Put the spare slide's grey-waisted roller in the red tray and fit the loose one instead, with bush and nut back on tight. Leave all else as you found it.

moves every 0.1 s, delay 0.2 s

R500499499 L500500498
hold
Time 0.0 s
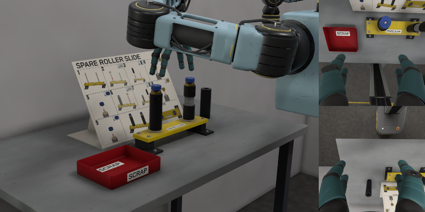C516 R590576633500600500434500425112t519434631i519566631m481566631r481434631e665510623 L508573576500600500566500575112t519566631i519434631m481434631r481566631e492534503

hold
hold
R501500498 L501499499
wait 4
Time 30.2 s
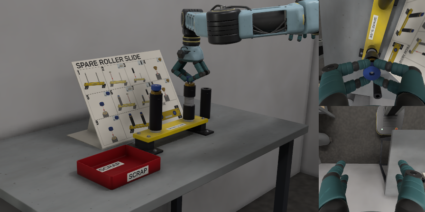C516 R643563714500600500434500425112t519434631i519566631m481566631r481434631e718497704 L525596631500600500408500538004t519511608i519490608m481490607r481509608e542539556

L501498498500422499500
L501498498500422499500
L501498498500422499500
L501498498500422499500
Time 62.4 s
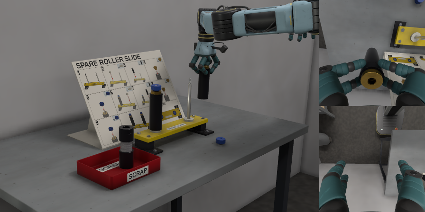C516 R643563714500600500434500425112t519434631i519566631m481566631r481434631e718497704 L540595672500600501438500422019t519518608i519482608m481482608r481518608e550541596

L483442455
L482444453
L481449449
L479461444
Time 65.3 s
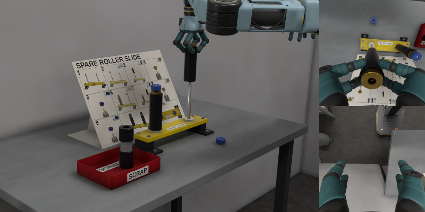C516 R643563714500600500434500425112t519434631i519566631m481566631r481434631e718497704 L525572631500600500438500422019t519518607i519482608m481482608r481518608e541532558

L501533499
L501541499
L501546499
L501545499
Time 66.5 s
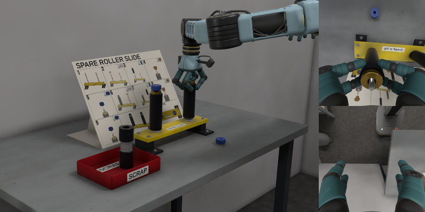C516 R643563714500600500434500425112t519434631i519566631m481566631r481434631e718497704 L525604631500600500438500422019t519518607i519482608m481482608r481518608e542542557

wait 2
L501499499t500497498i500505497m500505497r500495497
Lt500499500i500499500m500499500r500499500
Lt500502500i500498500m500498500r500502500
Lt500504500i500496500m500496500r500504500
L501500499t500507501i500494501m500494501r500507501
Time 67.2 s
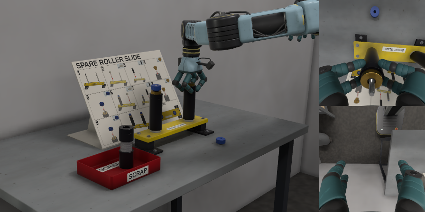C516 R643563714500600500434500425112t519434631i519566631m481566631r481434631e718497704 L525605631500600500438500422022t519519608i519480608m481480609r481519609e542543557

Lt500507502i500494501m500494501r500507501
Lt500504502i500496502
Lm500498501r500502501
hold
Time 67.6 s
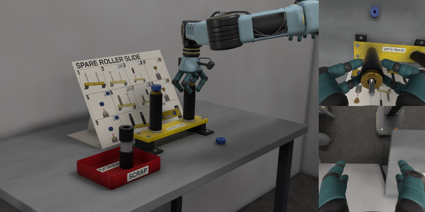C516 R643563714500600500434500425112t519434631i519566631m481566631r481434631e718497704 L525605631500600500438500422033t519525609i519475609m481475609r481525609e542543557

hold
L501492499
L501478499
L501464498
L502455497
L507459493
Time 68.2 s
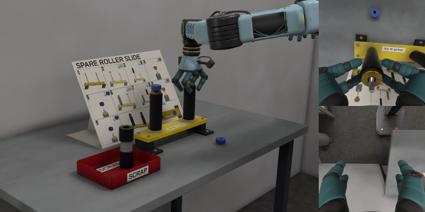C516 R643563714500600500434500425112t519434631i519566631m481566631r481434631e718497704 L525603631500600500438500422035t519526610i519474610m481474610r481526610e542542556

L515471487
L524488477
L533503467
L540514460t500496499i500504499m500504499r500496499
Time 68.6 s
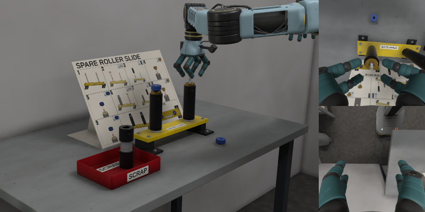C516 R643563714500600500434500425112t519434631i519566631m481566631r481434631e718497704 L527590629499600500438500422035t519526610i519474610m481474610r481526610e542538554

L544522458
L543530460500501499500t500499500i500500499m500501500r500499500
L538538465t500497499i500504498m500504498r500496498
L530548472t500499500i500501500m500501500r500499500
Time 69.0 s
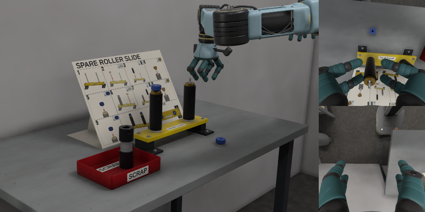C516 R643563714500600500434500425112t519434631i519566631m481566631r481434631e718497704 L538593618499600500438499422030t519523609i519476610m481476610r481524610e545538542

L521556481e506508490
L513561489t500501500
L506563494
L503558497
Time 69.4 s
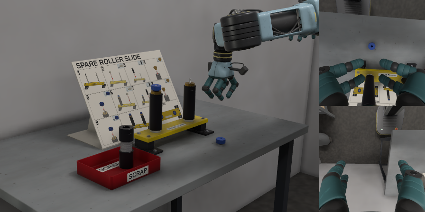C516 R643563713500600500434500425112t519434631i519566631m481566631r481434631e718496704 L549607609499600500437500422027t519521609i519478609m481478609r481522609e549540533

L502548498
L502533499
L501518499
hold
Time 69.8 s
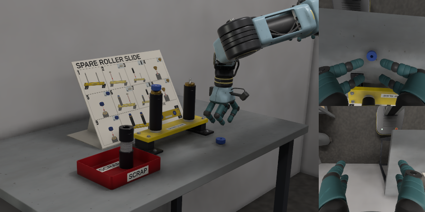C516 R643563714500600500434500425112t519434631i519566631m481566631r481434631e718496704 L550627607500600500437500422028t519522609i519478609m481478609r481522609e549546535

hold
hold
hold
hold
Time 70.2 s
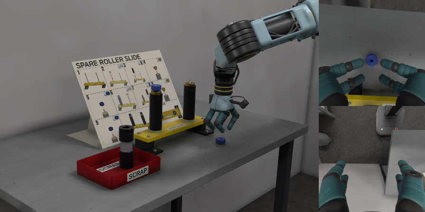C516 R643563714500600500434500425112t519434631i519566631m481566631r481434631e718496704 L550632607500600500437500422028t519522609i519478609m481478609r481522609e549547536

hold
L501500500
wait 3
L501511500
L501522500
L501530499
L501529499t500495501i500505500m500505500r500495500
L500521499t500495501
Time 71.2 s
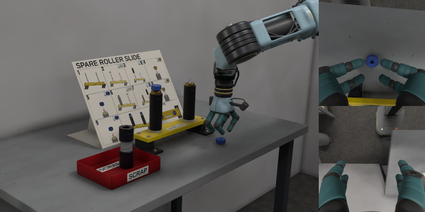C516 R643563714500600500434500425112t519434631i519566631m481566631r481434631e718496704 L550635608500600500437500422028t519522609i519478609m481478609r481522609e549549537

L501512499t500495500i500505500m500505500r500495500
Lt500494500i500505500m500505500r500495500
L501501499500500500500t500494500i500505500m500505500r500495500
Lt500495500i500505500m500505500r500495500
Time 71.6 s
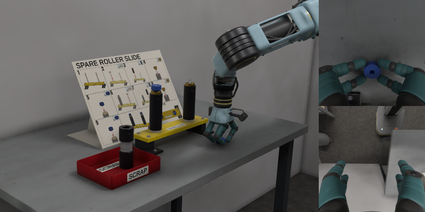C516 R643563714500600500434500425112t519434631i519566631m481566631r481434631e718496704 L550643608500600500437500422019t519518610i519482609m481482609r481518609e549552540

Lt500496500i500505500m500505500r500495500
Lt500497498i500504498m500504498r500496498
Lt500496496i500506495m500507495r500494495
L500492499t500494495i500508493m500509493r500492493
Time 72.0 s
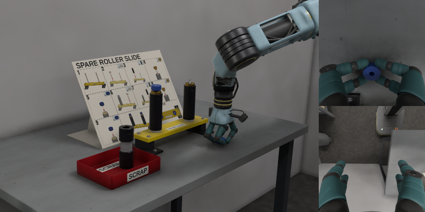C516 R643563714500600500434500425112t519434631i519566631m481566631r481434631e718496704 L551643607500600500437500422008t519512610i519487610m481487610r481513610e549552540

L500478499t500495496
L500461499t500495497i500508495m500507495r500492495
L501445500
L501435499500498500500r500494497e500475486
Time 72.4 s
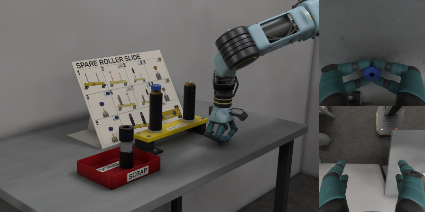C516 R643563714500600500434500425112t519434631i519566631m481566631r481434631e718496704 L550641607500600500437500422003t519509607i519490607m481491607r481509606e549551539

L501429500500494500500t500496498i500507496r500495497e500474487
L500428501500490500500i500505497m500504498r500496498
L497428503499487499500t500498499i500503498m500503498r500497498
L491431508499486499500t500499500i500501499m500502499r500498499
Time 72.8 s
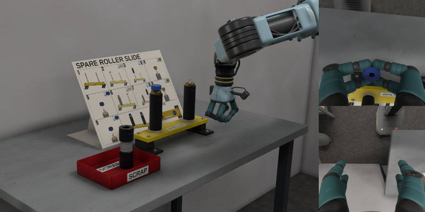C516 R643563714500600500434500425112t519434631i519566631m481566631r481434631e718496704 L550621607499600501439500421000t519508606i519492606m481492606r481508606e549544534

L482435516499486499500i500501499m500502499r500499499
L472443526500487499500t500499500i500501499m500501499
L463454535500487499500i500501499r500499499
L457468542500487500500t500499499
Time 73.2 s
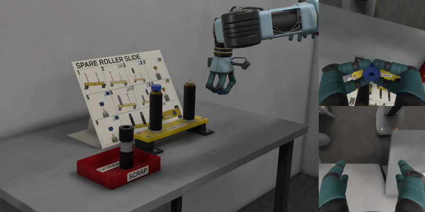C516 R643563714500600500434500425112t519434631i519566631m481566631r481434631e718496704 L548598610500600500451500413002t519509608i519490607m481490608r481509607e548538533

L455482544500486500500i500502499m500502499e486499549
L459496540500486501500e489498547
L467508532500486501500t500498499i500504498m500503498r500497498e493500538
L478512521500489501500m500504498e497505525
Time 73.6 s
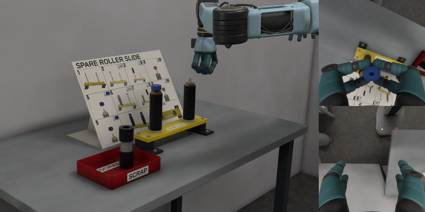C516 R643563714500600500434500425112t519434631i519566631m481566631r481434631e718496704 L534586622501600500465500406003t519509608i519490608m481490608r481509608e543537546

L488508511501493501500e499504513
hold
hold
hold
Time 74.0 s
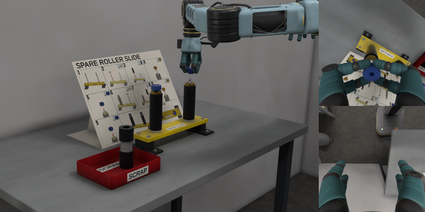C516 R643563714500600500434500425112t519434631i519566631m481566631r481434631e718497703 L525589631501600499477500403002t519509608i519490608m481490608r481509608e542538556

L501500499i500503498m500503498
L501500499500499501500t500499499
L501502499500494500500
L501505498500489500500i500502499m500502499r500498499
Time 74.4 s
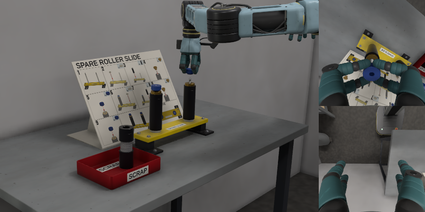C516 R643563714500600500434500425112t519434631i519566631m481566631r481434631e718497704 L524589631500600500478500402002t519509608i519490608m481490608r481509608e542538556

L501508498500490500500
L501510499t500498499i500503498m500503498r500497498
L501511499
L501511499
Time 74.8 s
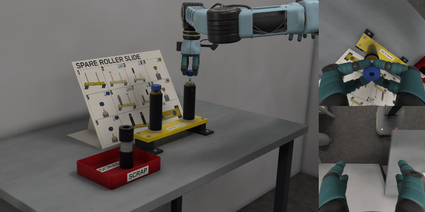C516 R643563714500600500434500425112t519434631i519566631m481566631r481434631e718497704 L525591631500600500488500401003t519509608i519490608m481490608r481510608e542538556

L501511499
L501510499
L501507499
hold
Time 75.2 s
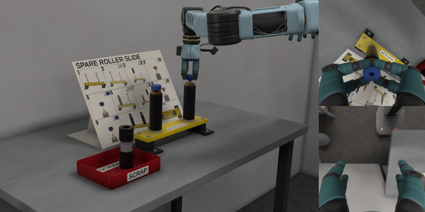C516 R643563714500600500434500425112t519434631i519566631m481566631r481434631e718497704 L525595631500600500489500401003t519509608i519490608m481490608r481509608e542540556

hold
L501502499500525500500
L501502499500549500500
L501501499500569500500
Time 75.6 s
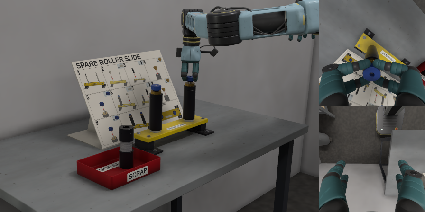C516 R643563714500600500434500425112t519434631i519566631m481566631r481434631e718497704 L525596631500600500488500401002t519509607i519490607m481491607r481509607e542540556

L501501499500575501500t500498499i500504498m500504498r500496498
L501501499500578501500
L501501499500578501500
L501501499499578501500e499495503
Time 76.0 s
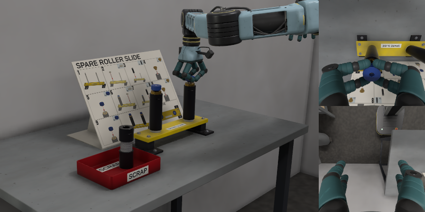C516 R643563714500600500434500425112t519434631i519566631m481566631r481434631e718497704 L525596631500600500424500435002t519509607i519490607m481491607r481509607e542540556

L501501499499578501500
L501501499500578500500
L501501499500579500500
L501501499500579500500
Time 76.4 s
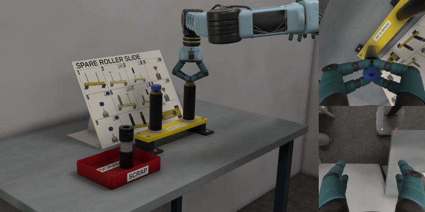C516 R643563714500600500434500425112t519434631i519566631m481566631r481434631e718497704 L525596631500600500402500517002t519509607i519491607m481491607r481509607e542539556

L501501499500579501500
L500501499500578501500
L500501499500578501500
L500501499500578501500
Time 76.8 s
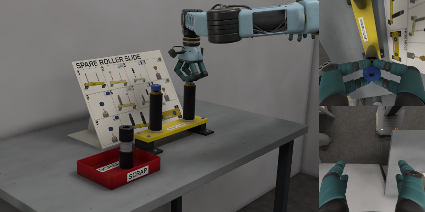C516 R643563714500600500434500425112t519434631i519566631m481566631r481434631e718497704 L525596631500600500452500588002t519509607i519490607m481491607r481509607e542539556

L500501499500578500500
L500501499499578500500e500496500
L500501499499578500500
L500501499500578501500
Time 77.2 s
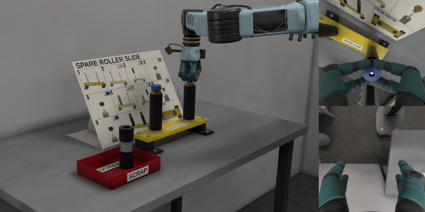C516 R643563714500600500434500425112t519434631i519566631m481566631r481434631e718496704 L525596631500600500548500588002t519509607i519490607m481491607r481509607e542538556

L500501499500578500500
L500501499500578500500
L500501499500578500500
L500501499500579500500
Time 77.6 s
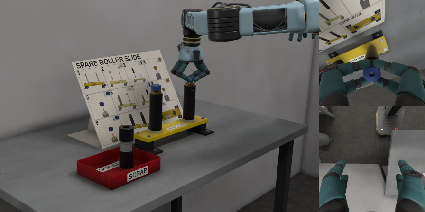C516 R643563714500600500434500425112t519434631i519566631m481566631r481434631e718496704 L525596631500600500596500529002t519509607i519490607m481491607r481509607e542537556

L500501499500579500500
L500501499500579500500
L500501499500574500500i500503498m500503498r500497498
L500501499500555500500t500501500i500500499m500500499r500500499
